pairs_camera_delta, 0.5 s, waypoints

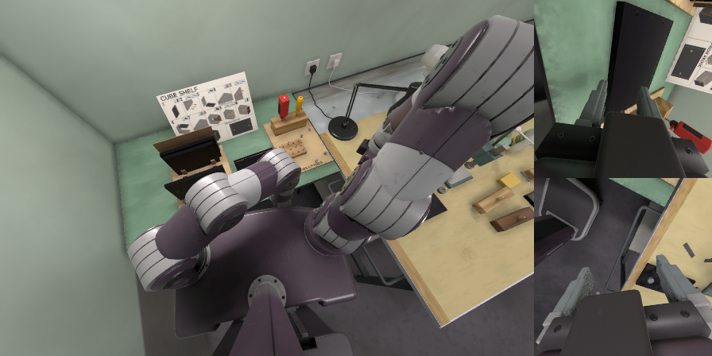R 313 -33 658, 0 41 91, 57 -75 34, 94. L -6 9 926, -27 -30 91, -26 -89 -37, 45. Base. Camera 1713, 0 -42 -91

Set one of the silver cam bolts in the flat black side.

R: position x=-58 y=-52 z=+92 rotation rx=-0.2 ry=-9.7 rz=-21.5 grip=-7 | L: position x=-88 y=-29 z=-87 rotation rx=-4.5 ry=+1.2 rz=-29.6 | base forward=+0 left=+0 turn_left=+0.0
